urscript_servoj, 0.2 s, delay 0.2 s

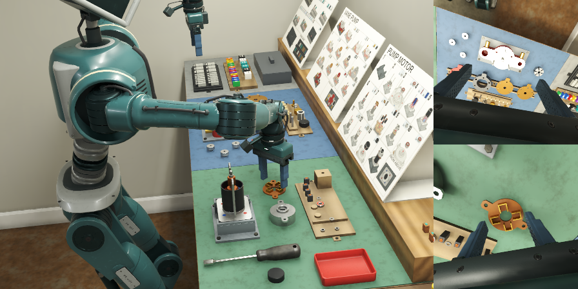R joints 91 30 -111 96 89 -69 31, 464 -122 36, 1 0 -100, -57 82 0, 64. L joints 0 116 18 120 -59 91 -146, 327 349 302, 0 0 -100, 0 100 0, 110. Torso joints 427. Base. Camera 153 -1460 845, 10 89 -45, 98 -15 -8
servoj([1.5922, 0.5271, -1.9459, 1.6671, 1.5499, -1.2011, 0.5396]) # right
rq_move(106) # right
servoj([-0.0025, 2.0323, 0.3107, 2.0908, -1.0225, 1.5852, -2.5436]) # left
rq_move(0) # left
set_torso([0.427])
set_base([0.000, 0.000, 0.0000])

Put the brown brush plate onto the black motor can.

servoj([1.5664, 0.5198, -1.9534, 1.6512, 1.5304, -1.1823, 0.5388]) # right
